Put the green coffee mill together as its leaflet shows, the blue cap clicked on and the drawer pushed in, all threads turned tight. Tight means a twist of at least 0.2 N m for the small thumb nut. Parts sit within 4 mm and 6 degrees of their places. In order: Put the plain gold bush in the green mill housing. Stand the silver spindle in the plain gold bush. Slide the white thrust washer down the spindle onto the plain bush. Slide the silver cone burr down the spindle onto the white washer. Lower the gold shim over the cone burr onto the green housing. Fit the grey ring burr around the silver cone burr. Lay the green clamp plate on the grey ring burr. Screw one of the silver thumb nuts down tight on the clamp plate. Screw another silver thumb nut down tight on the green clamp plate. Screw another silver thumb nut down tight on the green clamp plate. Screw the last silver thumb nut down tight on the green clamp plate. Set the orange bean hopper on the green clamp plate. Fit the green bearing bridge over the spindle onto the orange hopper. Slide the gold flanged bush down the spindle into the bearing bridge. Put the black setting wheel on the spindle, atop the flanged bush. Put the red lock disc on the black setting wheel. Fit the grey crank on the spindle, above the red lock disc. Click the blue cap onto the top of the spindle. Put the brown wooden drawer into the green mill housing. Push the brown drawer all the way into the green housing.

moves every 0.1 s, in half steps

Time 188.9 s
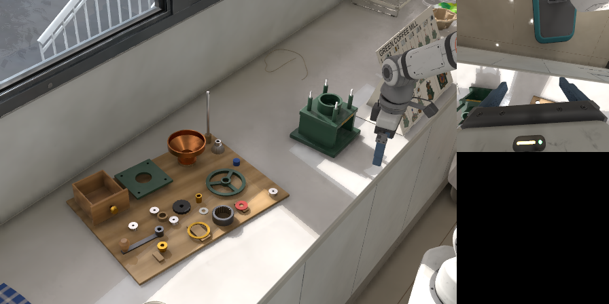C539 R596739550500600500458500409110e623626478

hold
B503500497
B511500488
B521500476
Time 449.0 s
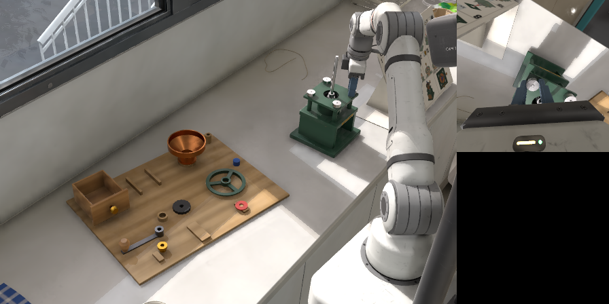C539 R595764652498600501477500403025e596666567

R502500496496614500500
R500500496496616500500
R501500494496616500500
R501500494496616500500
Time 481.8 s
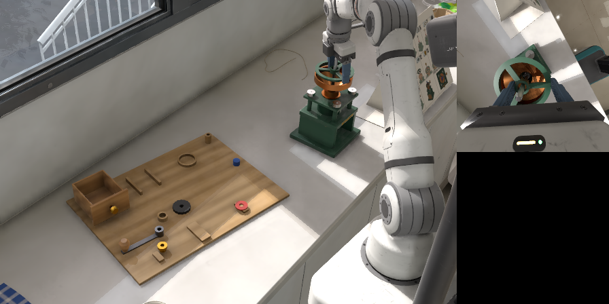C539 R582745645513599505538500408073e586654556

R497506496
R496508498
R498510499
R500510500
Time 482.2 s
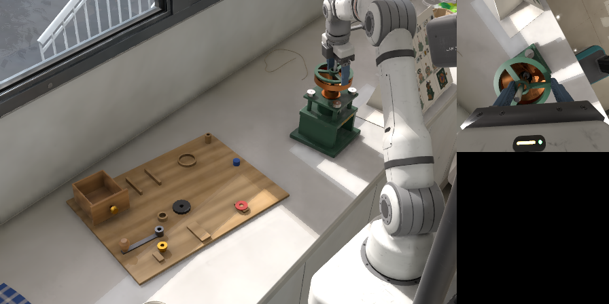C539 R582746645513599505538500408073e586654556

R500510500
R501512498
R501512498
R500508500
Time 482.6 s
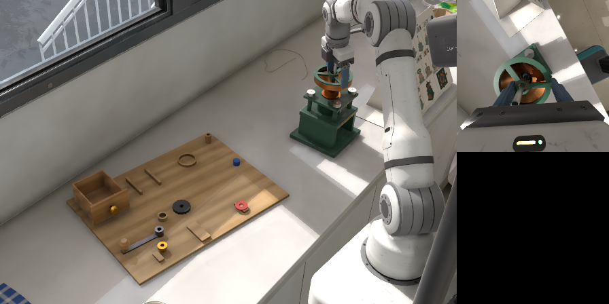C539 R582748645513599506538501408073e586654556

hold
R500500500500500500500
hold
R500500500498500499500
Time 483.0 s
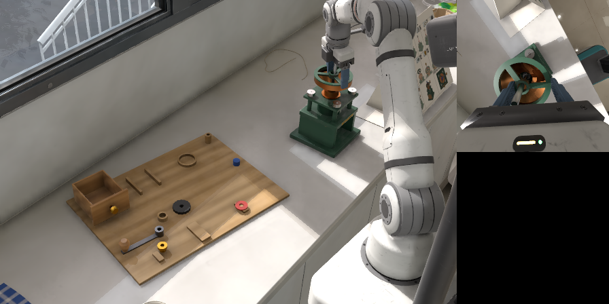C539 R582748645512599506538501408073e586654556

hold
hold
hold
R501500498500500500510
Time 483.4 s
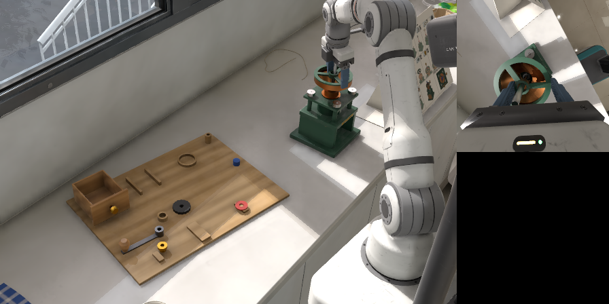C539 R582748645513599506538501408073e586655556

R501500498498500499508
hold
hold
R500500500
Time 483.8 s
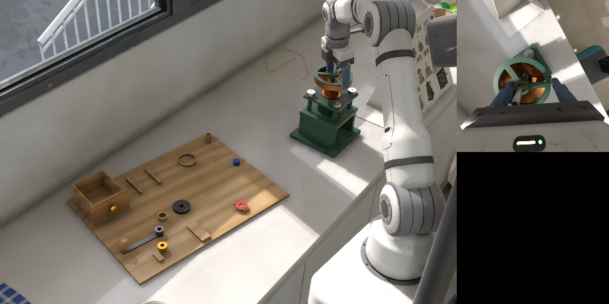C539 R582748645513599505538500408081e586655556

R500492500
R500480500
R500454500
R499428497500500500461
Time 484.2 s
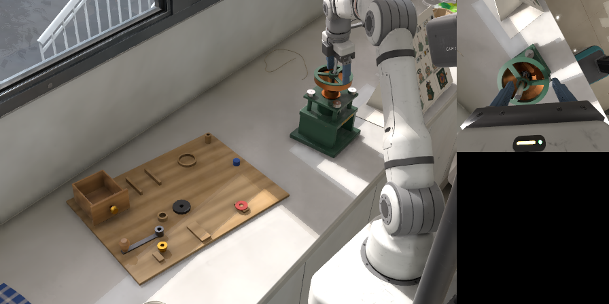C539 R582742645513599505538500408081e586654555

R484426483
R460448460501500498500
R439482440503498495500
R429510430504498493500
